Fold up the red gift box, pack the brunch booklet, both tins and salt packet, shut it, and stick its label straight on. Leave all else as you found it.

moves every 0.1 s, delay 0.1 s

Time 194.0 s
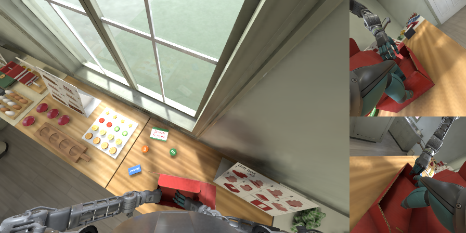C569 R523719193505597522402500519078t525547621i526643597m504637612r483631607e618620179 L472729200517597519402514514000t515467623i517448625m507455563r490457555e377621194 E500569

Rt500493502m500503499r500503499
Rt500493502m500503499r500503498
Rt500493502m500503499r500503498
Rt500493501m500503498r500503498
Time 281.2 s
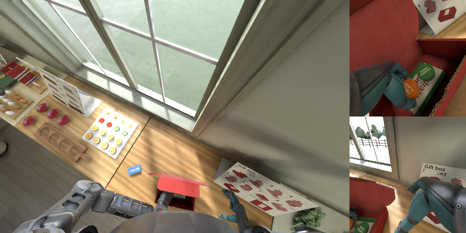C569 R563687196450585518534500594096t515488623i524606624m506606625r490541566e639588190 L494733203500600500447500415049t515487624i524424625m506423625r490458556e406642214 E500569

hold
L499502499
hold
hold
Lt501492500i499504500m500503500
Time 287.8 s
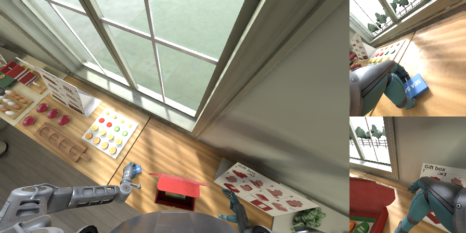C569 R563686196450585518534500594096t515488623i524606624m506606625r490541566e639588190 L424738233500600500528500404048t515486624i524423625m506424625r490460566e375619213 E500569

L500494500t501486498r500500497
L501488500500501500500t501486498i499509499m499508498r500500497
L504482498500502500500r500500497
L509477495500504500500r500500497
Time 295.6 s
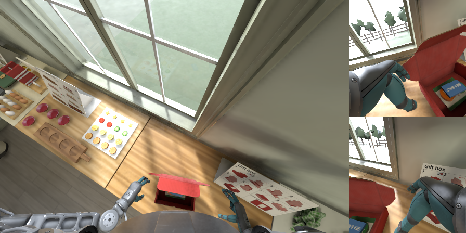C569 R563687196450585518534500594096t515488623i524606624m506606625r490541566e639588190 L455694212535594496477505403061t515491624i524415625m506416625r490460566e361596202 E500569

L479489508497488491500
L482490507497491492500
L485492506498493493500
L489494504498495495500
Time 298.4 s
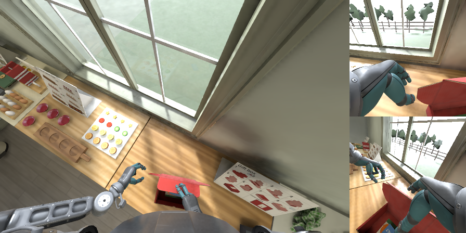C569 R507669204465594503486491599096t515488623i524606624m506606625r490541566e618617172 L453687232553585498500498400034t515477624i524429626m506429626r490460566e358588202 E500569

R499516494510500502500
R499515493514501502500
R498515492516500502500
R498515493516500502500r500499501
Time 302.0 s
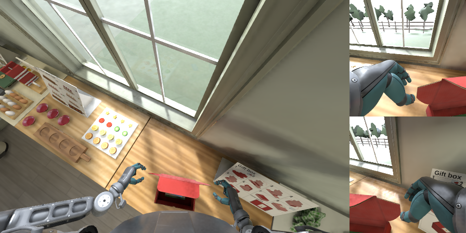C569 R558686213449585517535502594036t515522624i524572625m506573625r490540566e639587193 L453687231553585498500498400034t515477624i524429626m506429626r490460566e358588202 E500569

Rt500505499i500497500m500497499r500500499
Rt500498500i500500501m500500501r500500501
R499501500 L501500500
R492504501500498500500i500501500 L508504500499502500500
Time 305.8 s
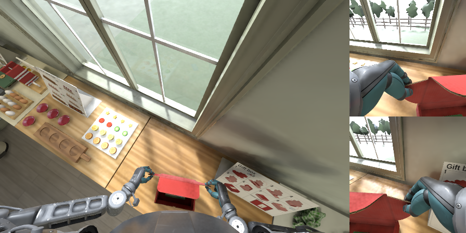C569 R547692216449584516540507591000t514538624i523550625m507553625r490540561e634599187 L465693230553584498507493400000t515462624i524451625m506447625r490460559e364603200 E500569

R499500498498519501500r500501497 L501500497498481499500
R498500498498519501500 L501500497498481500500t504484494i498507497m499509496r500499499
R497500497499518501500i499493498m499491496r500501498e488516489 L501500496498482500500
R496500495500516502500 L502500494499484499500
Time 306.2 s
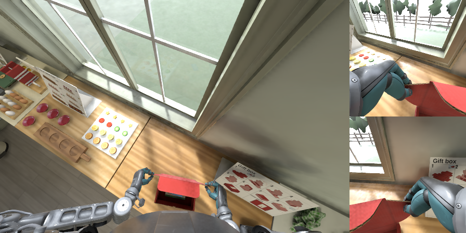C569 R546692215454584528564510576000t513539624i523549625m507555625r490541558e630606181 L465692230553584511534490407000t513462624i523452625m506445625r490458557e367609196 E500569

R494500493501514502500t505515495m499490495r500501498 L503500491501486498500i498505498m500511495r500499499
R492499491502513502500 L505500488502487498500
R490499490503512502500 L506500486502489497500
R488499490504511502500 L507499486502490497500t507486495i498506497m499512493
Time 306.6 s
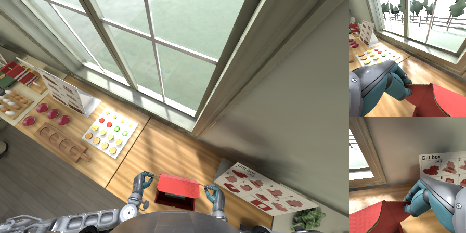C569 R545692212460583538579511560000t512539623i524548625m507556625r490542556e624611176 L465692227551583523554490416000t513461623i524451625m507445626r490457556e372615190 E500569

R487499490504510502500 L508499486502490497500
R487500490504510502500t506514495i497492497m499490495r499501500 L510500486503490496500i497509496
R486501491504510502500 L511501486503490496500
R484501491504509503500 L511501486503490496500m498509496
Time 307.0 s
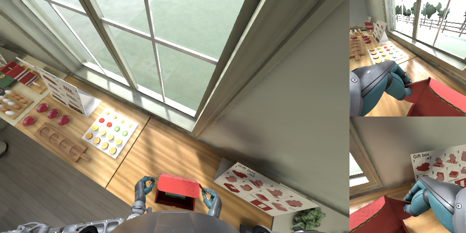C569 R542692208465580549588509547000t514539624i524550626m507553624r490543555e616616168 L467692221550580534566490426000t515461623i524449626m508447624r490457556e377619184 E500569

R484501492504509503500i497489496m499494497 L512501486503491496500
R485501493504509503500 L513502487503492495500e516512490
R484501496504508504500 L514502490502492495500i497512495m499506497
R483501499504506506500t503517494i496489496m500497499 L515501493501493494500
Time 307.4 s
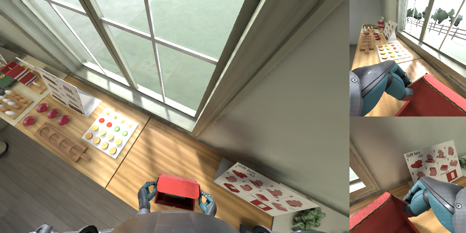C569 R536692205471576558594510534000t516538624i525552626m506551623r489543556e607621162 L471692216548575545576490436000t516462624i524447626m507449624r490457556e383624178 E500569

R482501501504506507500 L517502494501494493500t502484494i497512495m499504498
R484501501503504506500 L515502495500496493500
Rt498517494 L511501497t498485495i497515495
hold
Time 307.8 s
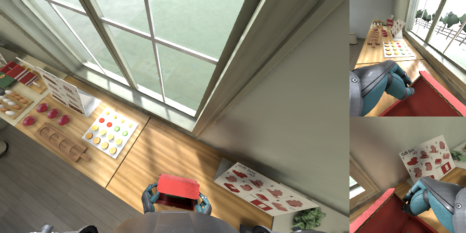C569 R531692204472570565596515524002t520538624i525556627m507553624r489543556e601624159 L475692214548570552582485445002t520462624i524443627m506446625r490457556e389627175 E500569

R495500503t496516494i496484494 Lt496487495m500508496
hold
R499500502499495500500t498508498i497492498m500498499 L502501501499506500500t497493498i499509498m500504498
R506499500497491497500t500499500i499500500m500499500 L495500502499510504500t500499500i500499500m499500500
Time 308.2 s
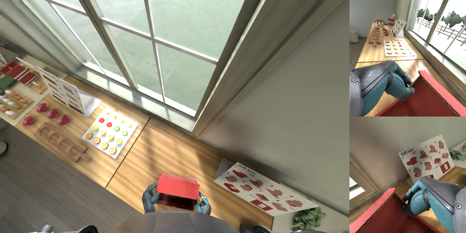C569 R531692204473570566596516523002t520538624i527557627m507553624r489543556e600624159 L476692214548570553583484446003t521462624i524442628m507446625r490457556e389627174 E500569

R512498499496487495500t500497500i499502500m500502500 L489499502498513507500t500502500i499497500m500497500
R517497497495486493500t500495500i500504500m500505500 L485498503497514508500t500504500i499495500m500495500
R518496496495486492500t499490500i499514499m500511500r500499502 L482497503498514509500t499512500i498487498m500489500r500501502
R518496494495486492500t497479500i499526496m500518500r500499505 L480496501498514509500t497523501i498478498m500480500r500501505
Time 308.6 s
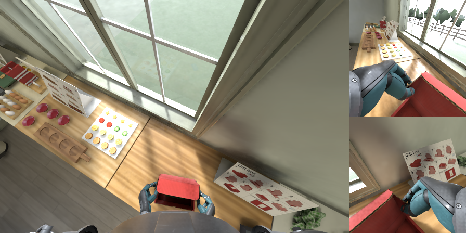C569 R536692203469576557593510536006t520535624i525557627m507555624r489543556e608620162 L471692214548576543575490434007t520463624i524439628m507443625r490457556e383623178 E500569

R519495489495487494500t497476500i498527496m500521501e524484513 L479494496497513508500t496525501i500477498m499476500r500501505
R517492483496488495500t497483500i499518498m500520501r501499505e523483512 L478492490497512506500t497517500i501486499m500481500r500501506
R518492485498486497500i500506501r501499505 L475493490498514503500t498507500m500491500r500501505
R520494492500481500500r500499504 L471496497500519500500t498502500i501500500r500501504
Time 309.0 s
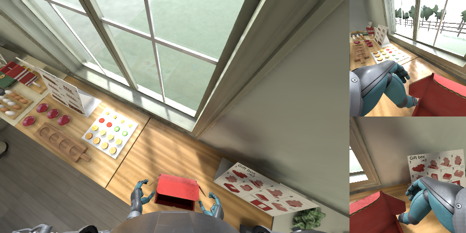C569 R543690198467583545585505553056t517511625i523585624m507578625r490542561e618613167 L462690212546583531561495421057t517489625i523415626m506418625r490459562e373614183 E500569

R521497506503474501500i500498501r500499503 L471499510503525498500t499501500
R520501517505469502500t499500500i500499500 L475503522504530496500i500501500
R515504524505467503500 L486505529504533495500
R508506528505467504500 L502505531503534495500
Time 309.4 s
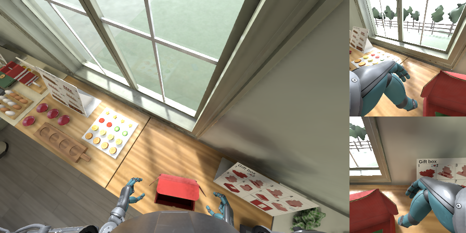C569 R551688199452582533560503580061t515509625i523585626m507584625r490541565e631601179 L451689215556581515530497405060t515491625i524415625m506416625r490460566e361595194 E500569

R500507528506467504500 L517504527503534495500
R493506526506466504500 L526503523504534494500
R488504521505470503500 L527502516503530495500
R487502514503477502500 L523501509502523496500
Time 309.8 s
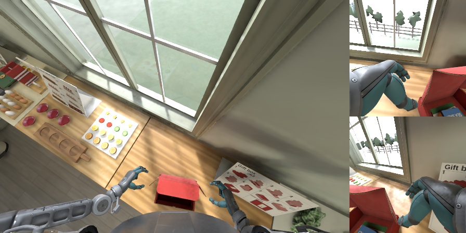C569 R551691210437577511513497599061t515509625i524585626m507584625r490540566e638591192 L456691226563577488479503402060t515491625i524416625m506416625r490460566e359591201 E500569

R486501507502482502500 L519501503502518497500
R487500507503483502500 L518501502502517497500
R491500506502487502500 L514500503501513498500
R496501503501494501500 L506500503
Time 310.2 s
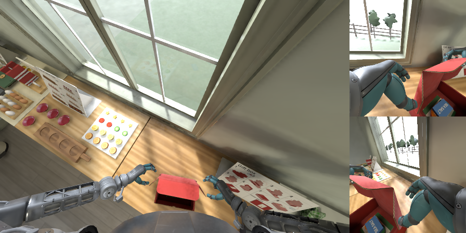C569 R545691213434575494482492598061t515509625i524585626m507584625r490540566e639590196 L465691227560574472450508414060t515491625i524416625m506416625r490460566e361596206 E500569

L502500499500501500500
R500500499
hold
L500500500
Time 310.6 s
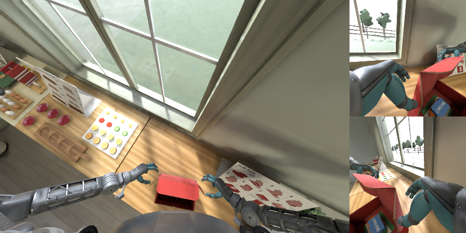C569 R544691214434574491477491597061t515509625i524585626m507584625r490540566e639591197 L467691228559575469446508416060t515491625i524416625m506416625r490460566e361597209 E500569

hold
R498500500 L501500499
R490500499503500500500 L509500494503500498500
R481500497506499500500 L516501489505500497500
R479500497505499500500 L517501489504500498500
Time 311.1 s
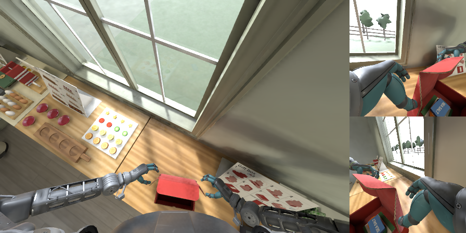C569 R542691214434574492477490597061t515509625i524585626m507584625r490540566e638592196 L468691227560574470446510417060t515491625i524416625m506416625r490460566e362598208 E500569

R481500500 L516500493503500499500
R484500501501500501500 L515500495e506512491
R485501499502500501500t501501500 L514501494501500499500
R488502495504500501500 L510502492503500498500
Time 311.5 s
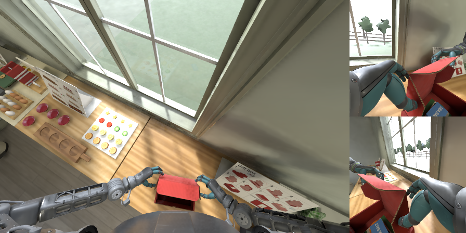C569 R534691214433574495476485596062t514508625i524585626m507584625r490540566e636598194 L475692223561574474446515417061t515492625i524416625m506416625r490460566e364604203 E500569

R490503490506500501500t502502500 L506504488506500497500t501498500
R492505486509499501500 L503505484508501496500
R494506482511499502500 L500506481509501495500
R494506481511499502500 L498506480510501495500
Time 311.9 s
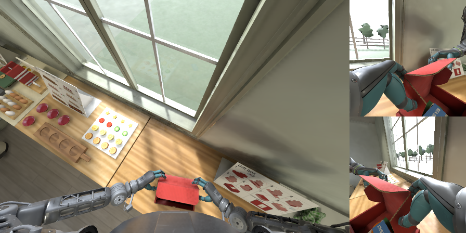C569 R530693210433574501475476594061t514509624i524585626m507584625r490540566e633603191 L478693219564574479446524419061t515491624i524416625m506416625r490460566e366607202 E500569

R495506481510499502500t502502500 L498506481509501495500
R497504488506500501500 L499504488506500497500
Ri500499500 L501502496502500499500
R499500500500500500500t502500500
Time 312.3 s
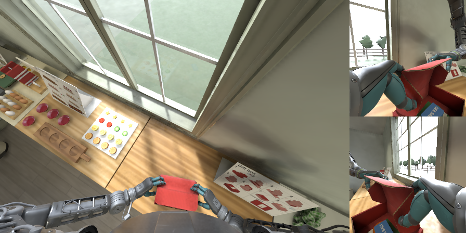C569 R528695203431571511475463589060t515510624i524585625m507584625r490540566e630608187 L478695212569572488447538424060t514490624i524415625m506416625r490460566e367609201 E500569

hold
hold
hold
R498505493503500501500 L499506493503501498500t502500500
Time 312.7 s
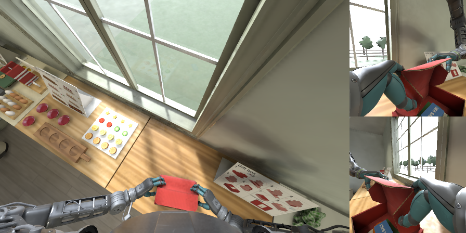C569 R528695203431571510475463589060t515510624i523585625m507584625r490540566e630608187 L478695212569571487447537424060t515491624i524415625m506416625r490460566e367609201 E500569

R497511487506499501500 L499511487505501497500t502500499
R496513483507499502500i501499500 L498513483506502496500
R497513485507499502500t501500500 L499513484506502496500
R497514486507499501500i500498500 L498514487506502496500i500502500
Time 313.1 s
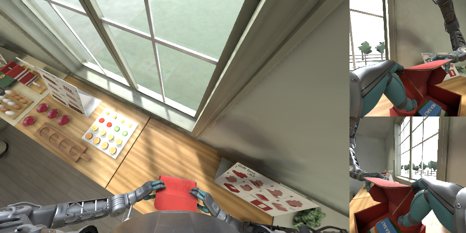C569 R527699198429569516475455586060t516510624i524585625m507584625r490540566e627612185 L477699207572569491447545428060t515491624i524415625m506416625r490460566e369612200 E500569

R498516487507498501500 L498516488506502496500t501500501
R499517489507498502500t501499500 L497517490506502496500
R500518491508498502500 L498518491507502495500
R499518492509497502500 L497518492507503495500i500502500
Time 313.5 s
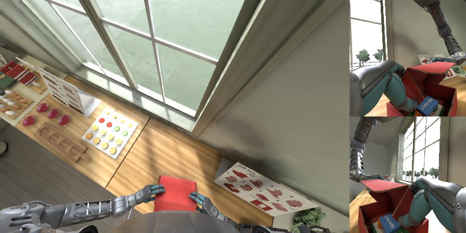C569 R527706193427564522474443578060t515509624i524585625m507584625r490540566e619621182 L476707202577564496449557436061t515491624i524415625m506416625r490460566e375620200 E500569

R499517492508497502500 L497517493507503496500
R500511495t500501500 L498511496
R500504498 L500504498
R500501500500500500500 L501501500500500500500
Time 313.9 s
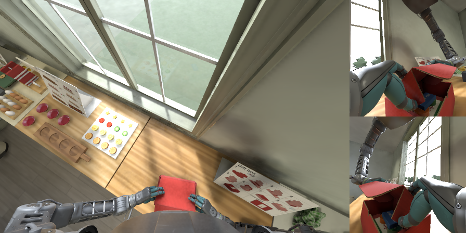C569 R527711191425561525473437573061t515509624i524585625m507584625r490540566e614625181 L476711200579561498450563441061t515491624i524415625m506415625r490460566e378624200 E500569

Rm499500500 Li500503500
hold
R501499500t501495501i499504500m500506500 L500500500500500501500i499503500
R509495499t501481500i499518500m500518500 L500498500501502505500t501498500
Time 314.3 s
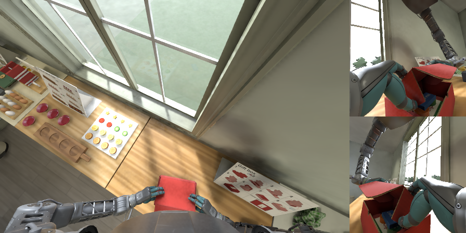C569 R527711191425561525473437573061t515508624i524585625m506585625r490540566e614625181 L476711200579561498450563441061t515491624i524415625m506415625r490460566e378624200 E500569

R516490496500500499500t502479498i499520499m500518500 L500496500502505509500
R512480488500501494500t502482496i500512499e519480500 L499495500502506511500
R502469479499501488500t500495499 L499495500502505512500
R488460473499501481500t499502501 L500496500503505512500
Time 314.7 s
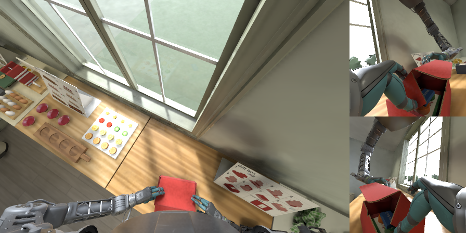C569 R531705188429566525469439573096t516486622i523604625m506603626r490540566e619620182 L475710200570571495438557446061t515491624i523415625m506415625r490460566e374620201 E500569

R477458473499502475500 L500496499502506511500
R470471483499502477500 L499496500502505509500
R468487495500501483500 L499497500502503508500t500501500e495493502
R467495501500501485500 L500498500501503506500t499501500i501503500
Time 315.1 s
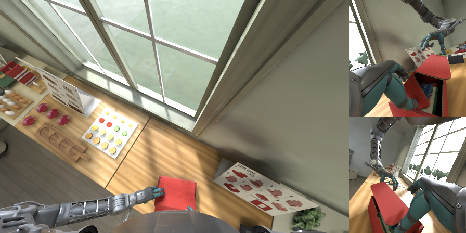C569 R524691183454585525454454576096t515489624i523604625m506604626r490540566e627608177 L476708205558581493426548453059t516490624i523416625m506416625r490460566e372614205 E500569

R467497501500501485500 L499498500501503506500
R464501503500500484500e471512471 L499497500502504509500
R463505506499500483500e465514471 L500497499502505510500
R476503505499500489500 L499498500502503506500
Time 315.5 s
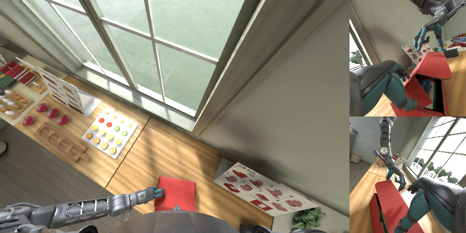C569 R510691184476594524445466576096t515490624i523604625m506604626r490540566e617611165 L476707205547588492418540458060t515491624i524416625m506416625r490460566e370611205 E500569

R492501501500500496500 L499499499501501502500i500502500
hold
hold
R500506500497499498500 Lt500506500i500496501m500495500
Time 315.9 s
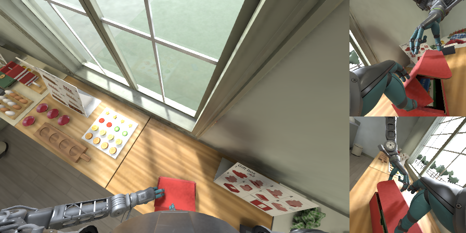C569 R504692181482595524443470577096t515490624i523604625m506604626r490540566e608614156 L474707201544589492416538460060t515491624i524416625m506416625r490460566e368611198 E500569

R500512500494498495500 Lt500509500i500490501m500491500
R499514501493498494500 Li500489500
R499514501493498495500 L500499501i500492499
R499509501496499497500 L496491505i500498499
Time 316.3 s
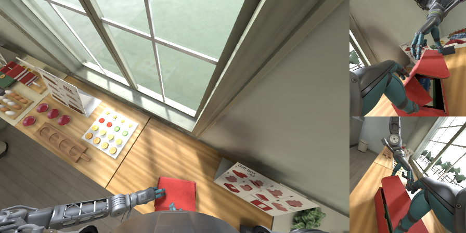C569 R504697180488598515440481577096t515490624i523604625m506604626r490540566e607615155 L474707200544589492416538460077t515499624i524406626m506407625r490460566e368611198 E500569

L492483510500500501500i500501500
Rt499501500i501498501 L498484519501503503500i500502500
L510489527504505506500
L524496537506508509500
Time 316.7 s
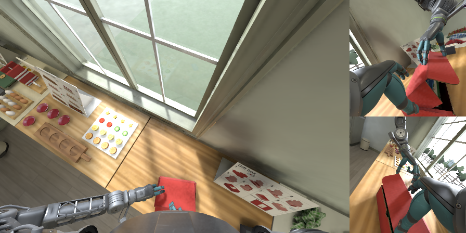C569 R504699180489599513439483577096t515490624i523605625m506604626r490540566e606615154 L473702207541591493414535463078t515500624i524406625m506407625r490460566e365606200 E500569

L532502540507511511500
Ri501498501 L539512539508511512500
L543522530508511513500
Ri500498501 L545531519508511514500
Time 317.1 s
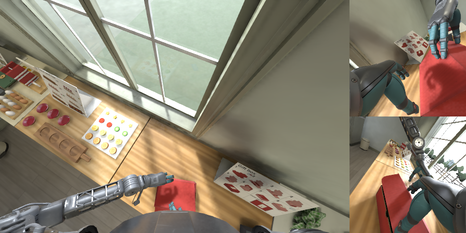C569 R504699180490599513439483577096t515490623i524604625m506604626r490540566e606615154 L487705223524597498405523480078t515500624i524407625m506407625r490460566e374618197 E500569

L544536512508511513500
Ri500497501 L539538502507511512500
L531536496507510511500
L518527490505506508500
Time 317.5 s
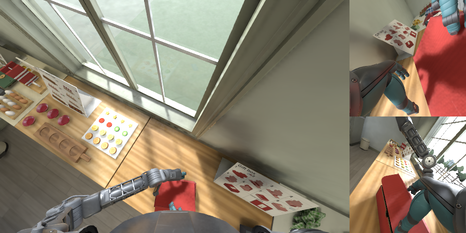C569 R504699181490599513439483577096t515490623i524603625m506604626r490540566e605615154 L504720227506600507400506498078t515500624i524406625m506407625r490460566e396638198 E500569

L506515486503503504500
L500507490
hold
L500500500500500500500
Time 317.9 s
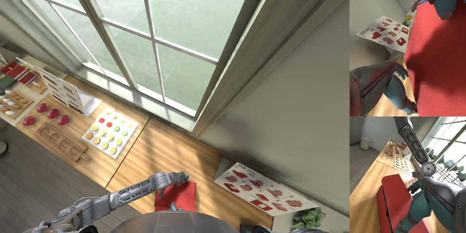C569 R504699180490599513439483577096t515490623i524604625m506604626r490540566e606615154 L507727223500599511400500503078t515500624i524406625m506407625r490460566e404642196 E500569

hold
R500501500
R502503504504500503500
R504506509507500506500
R504510512507500505500 L500500499
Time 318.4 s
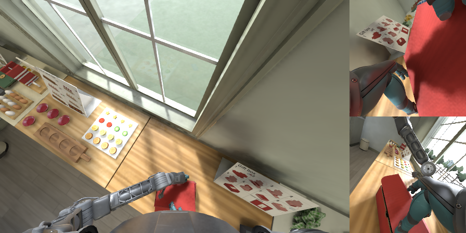C569 R504699181488598515439480577096t515490623i524603625m506604626r490540566e606616155 L507727223500599511400500503078t515500624i524406625m506407625r490460566e404642196 E500569

R503511513505500503500i500501500
R501510514501500501500 L500500499
R501510516498500499500 L500500499
R501509516496500497500i500502500
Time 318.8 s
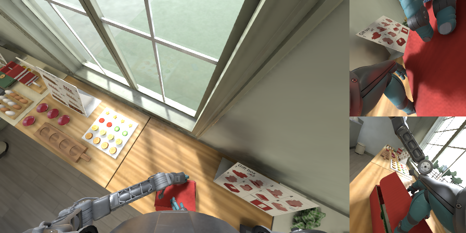C569 R505704187483596521441473576096t516488623i524602626m506604626r490540566e606619159 L507727223500599511400500503078t515500624i524406625m506407625r490460566e404642196 E500569

R500508514496500496500t498503501 L500500499
R500509507498499498500t498504501 L500500499
R500511500501499501500t497505501 Lt501500500
R500512496t497506501
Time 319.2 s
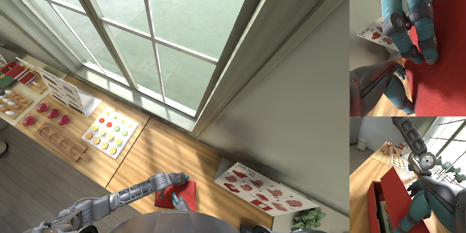C569 R505707191487598517440479577096t517487623i524603625m506604626r490540566e605620159 L507727223500599511400500503078t514500624i524406625m506407625r490460566e404642195 E500569

R500513495502500501500
R499513495t497505501
R499512494t497505501i500497501 Lt502500500i500501500
R499512494498500498500t497506501i500496502
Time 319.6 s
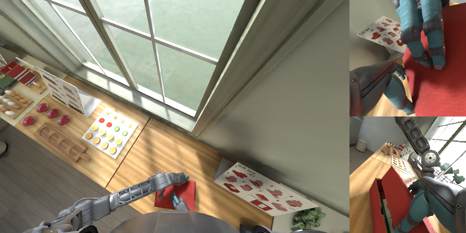C569 R505712189485597519440476576096t516489623i524607624m506604626r490540566e604622159 L507727222500599511400500503078t514500624i524406625m506407625r490460566e404642195 E500569

R498511494497499497500i500495502
R498508496i500494502
Ri501494502
hold
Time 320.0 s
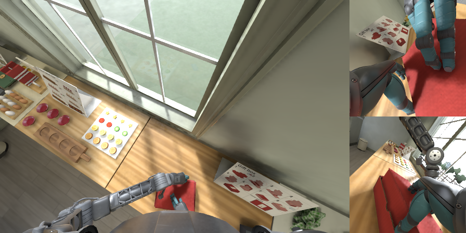C569 R505715187486598517440478577096t515491623i522606624m506604625r490540566e601623159 L507727222500599511400500503078t514499624i523407625m506407625r490460566e404642195 E500569

Ri502494502
R500502498498501499500m501499500 Lt503501501i501500500
R497502496497506497500i502493502 Li501499500
R493503494495510496500i502493502
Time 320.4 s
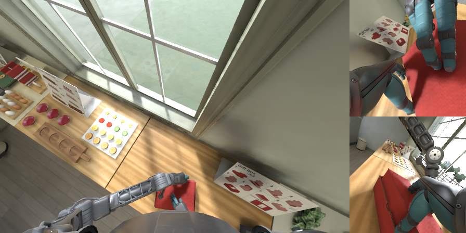C569 R505715187487598517442479578096t515491623i523605625m507604625r490540566e601623159 L507727223500599511400500503079t515501625i524407625m506407625r490460566e404642195 E500569

R493507494493509496500 Lt501500500i500500501
R495509495493507495500t500500501 Lt500495500i499503500m500503500
R497511495493504495500t502496500 Lt500489501i499506501m500505500r500500497
R497511496493502496500i501498501m499500500 Lt500484500i499508500m500508499
